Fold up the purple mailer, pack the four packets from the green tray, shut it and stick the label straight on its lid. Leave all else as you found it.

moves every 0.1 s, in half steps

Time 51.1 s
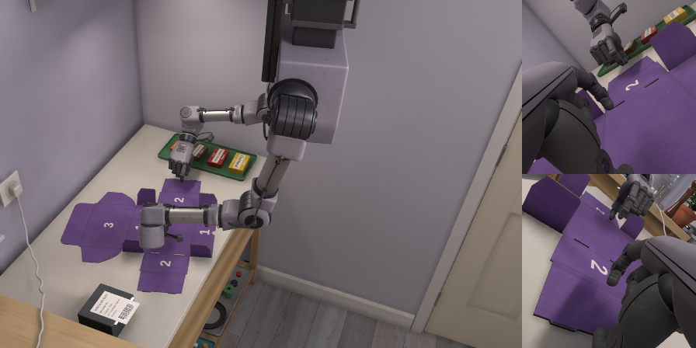C540 R453841643493596473477472407030t515516610i524577611m505544575r489540566l473537559e529769661 L444835574498591541504541409042t515493620i524414621m505456575r489460566l473462560e517771532

R501500497500500500500t500501499i500498499m500500499r500499500l500500501
R500500500t501503499i500496498m500500499r500500499l500500499
R500500500t500499499i500501499m500500502r500500501l500500501
Rt500498500i500502500m500500501
hold
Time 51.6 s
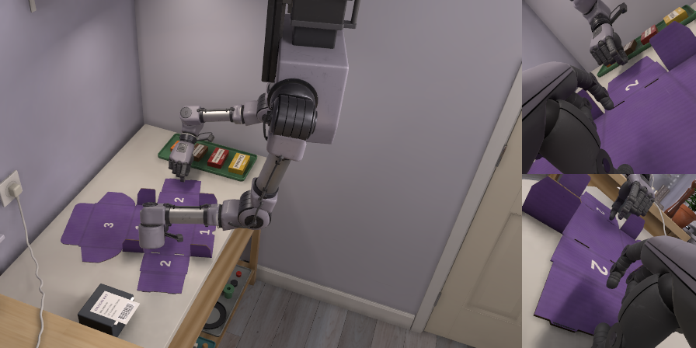C540 R453841643493596473477472407025t516518608i523574609m505544574r489540566l473537560e529769661 L444835574498591541504541409042t515493620i524414621m505456575r489460566l473462560e517771532

R500504500 L500506500
R500510500 L500514500
R498514501 L498520501
R498516501 L498522501
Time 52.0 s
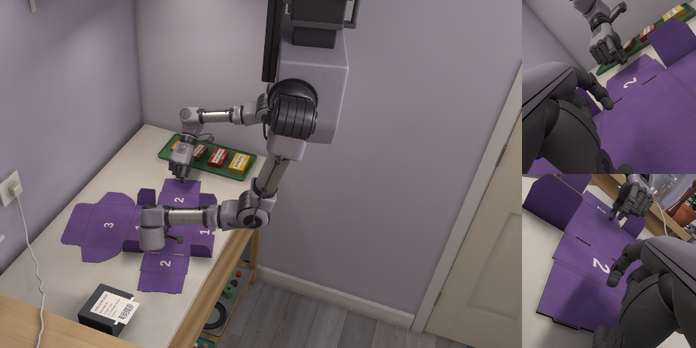C540 R453842643493596473477472407028t516517609i524576610m505544574r489540566l473537560e528769661 L444837574498591541504541409042t515493620i524414621m505456575r489460566l473462560e515771532

R500516500 L500522500
R500514500 L502522499
R500510500 L500518500
R501506502 Lt499503501
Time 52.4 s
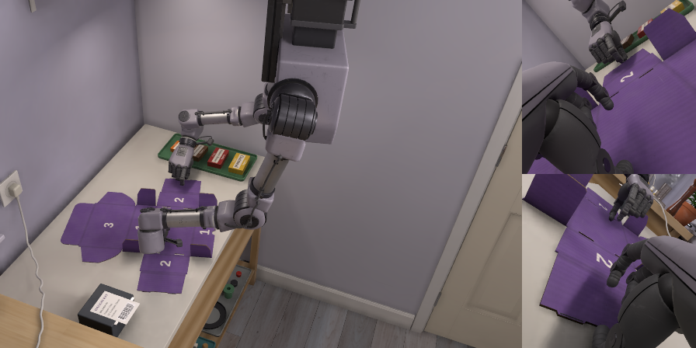C540 R452845643493596473477472407028t516517608i524576610m505544574r489540566l473537560e526768660 L443840574498592540504540408039t517489619i524414621m505456575r489460566l473462560e514770532

R502506499 L504514505t498505501
R502504493 Lt497506502
R502504487t499499501 Lt496507502
R502504482 Lt495508502
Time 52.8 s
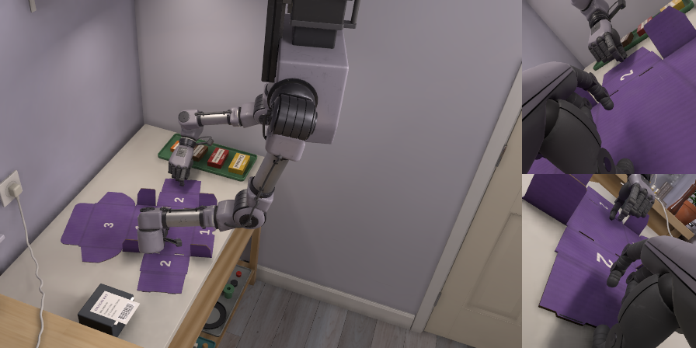C540 R452846642493596474477473406028t516517608i524576610m505544574r489540566l473537560e526769659 L443841574498592539504539408039t518489619i524414621m505456575r489460566l473462560e513770532

R501498485 Lt495509502
R502490487 Lt494509502
R502480487 L506514504504502501500t494509502
R502474487t500503499
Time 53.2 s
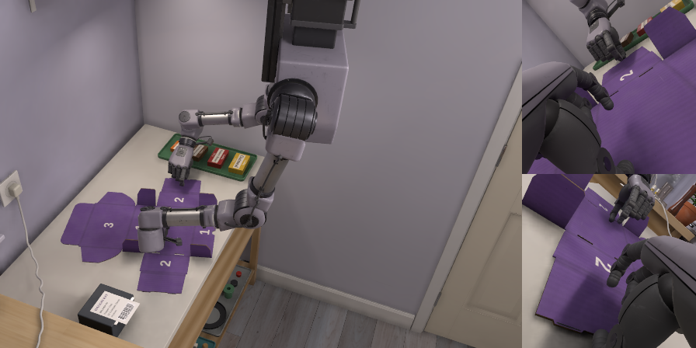C540 R452844641493596474477473406031t514513610i524576610m505544574r489540566l473537560e528769659 L443840574499592539504539408040t517490619i524414621m505456575r489460566l473462560e514770532

R501472485t501504498 Lt494510501
R500470481t501505498 Lt493510501
R500470475t502506498 Lt493510501
R501472470t502506498 L504516501t493511501
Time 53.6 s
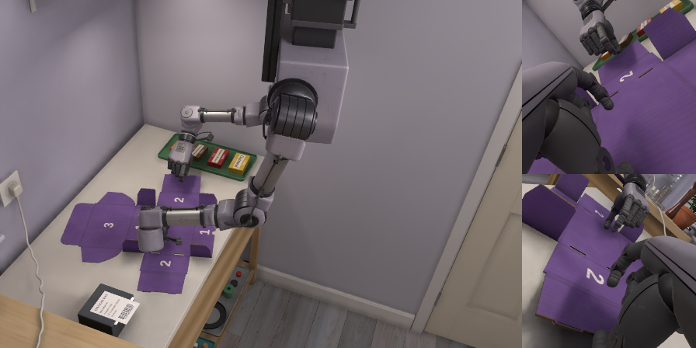C540 R452838639493596475477474406031t514513609i524576610m505544574r489540566l473537560e531770659 L443840574499592539504539408041t517492619i524414621m505456575r489460566l473462560e514770532

R499474466t502507498 Lt492511501
R500478462t502507498
R501490477t501507498
R503506503
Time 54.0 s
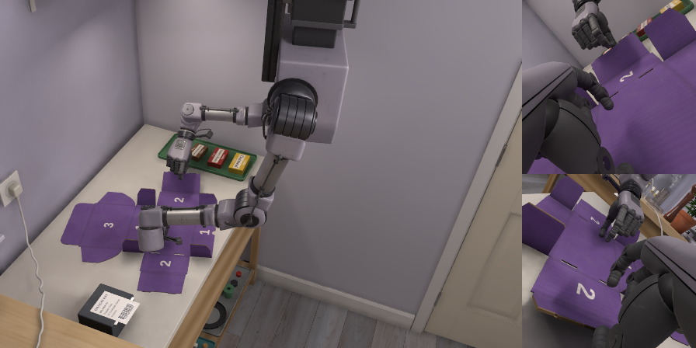C540 R452832636493597475477474406027t516517607i524576610m505544574r489540566l473537560e533770657 L443840574499592539504539408041t516492620i524414621m505456575r489460566l473462560e514770532

R503524527t501505500 Lt492511500
R503532533
R502536531t501502501 Lt492513500
R500538525t499497501
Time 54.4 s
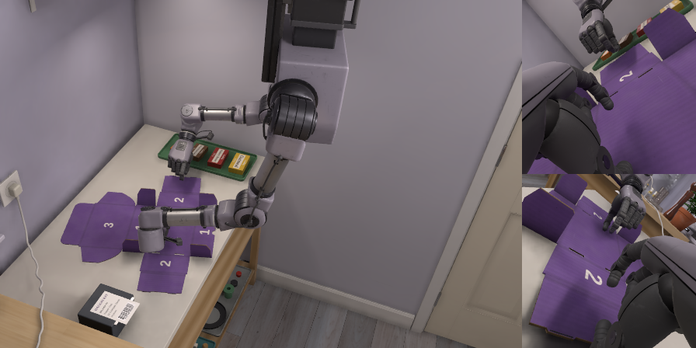C540 R452838641494596473477472407023t517522607i524576610m505544574r489540566l473537560e530769661 L444840574499592539504539408040t516490620i524414621m505456575r489460566l473462560e514771532

R501536515t499495501 Lt492514500
R501534504
R501522489 Lt492514499
R499506473498500501500
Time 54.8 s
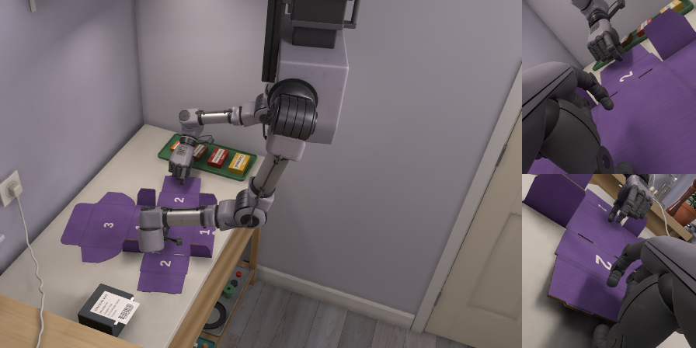C540 R453845642494596473477472407027t516517608i524576610m505544574r489540566l473537560e527769660 L444840574499592539504539408040t515491619i524414621m505456575r489460566l473462560e514771532

R499488465494500502500
R500470468489500504500 Lt492513499
R501458472486500503500
R501448470482500504500 Lt493512499
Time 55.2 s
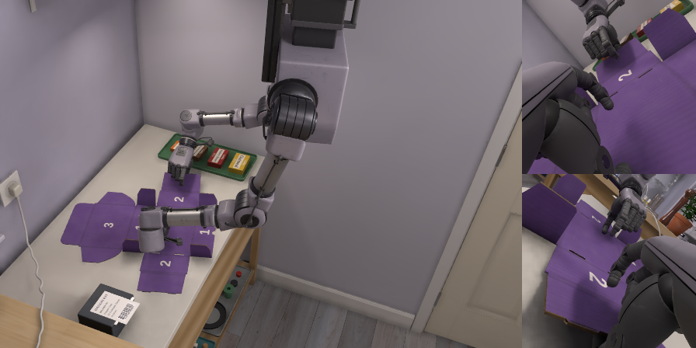C540 R452840635492594467478466409028t516517608i524576610m505544574r489540566l473537560e530770659 L444840574499592539504539408041t515492618i524414621m505456575r489460566l473462560e514770532

R499444466480500504500
R500438462479500505500 Lt493511499
R499436452479500505500
R498438437477500506500 Lt494511500
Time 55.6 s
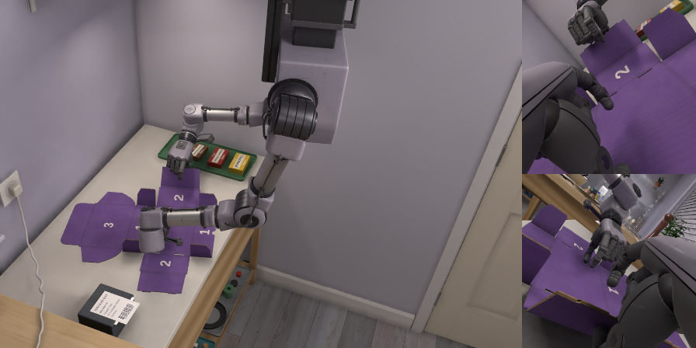C540 R452827627488588454479452415028t515516608i524576610m505544574r489540566l473537560e535770659 L444841574499592539504539408042t515492617i524414621m505456575r489460566l473462560e514770532

R499448427479500505500 Lt494511500
R499460422482500504500t500501500
R499472416485500501500
R501482415487500500500 Lt500506501
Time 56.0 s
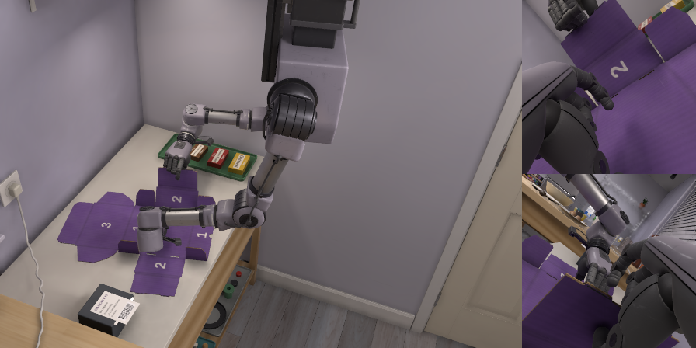C540 R451817612486582444481442421029t515515608i524576610m505544574r489541566l473537560e537772652 L442840574498592539503539408048t508499616i524414621m505456575r489460566l473462560e513770532

R502494449496500499500t500503500 Lt503505502
R504508513509500497500r500498500 Lt504505502
R505518566519502494500 Lt505506502
R505524585523502492500 Lt506506501
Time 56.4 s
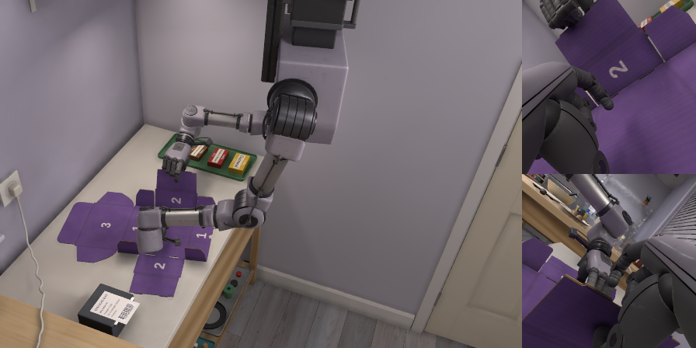C540 R451816611487584448480446418028t515516609i524576610m505544574r489540566l473537560e538772650 L442840574497592539503539408048t509499616i524414621m505456575r489460566l473462560e513770532

R504524581521500493500t501503499 Lt507506502
R503526579521500495500t500501500 Lt508506502
R505524577518500496500t500499500r500501500 Lt508506502
R506520574514500497500 Lt509505501
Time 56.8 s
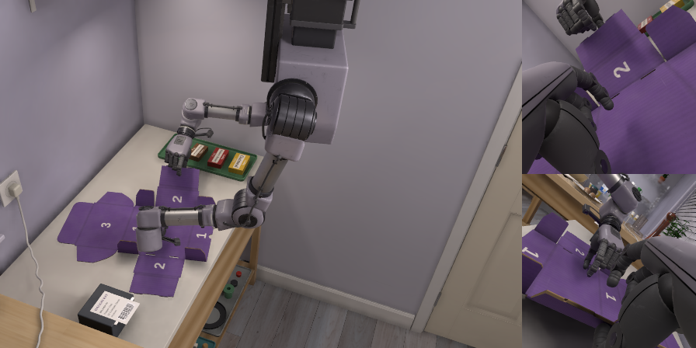C540 R452822628490591460478459411026t515518608i524576610m505544574r489539566l473537560e536770659 L442840574497592539502539408049t511499617i524414621m505456575r489460566l473462560e513770532

R507500552508496497500 L516504503
R512470511504490499500 L516480503t509506501
R514446478502486499500 L511454502
R514436466500484500500 L502436499t500496502
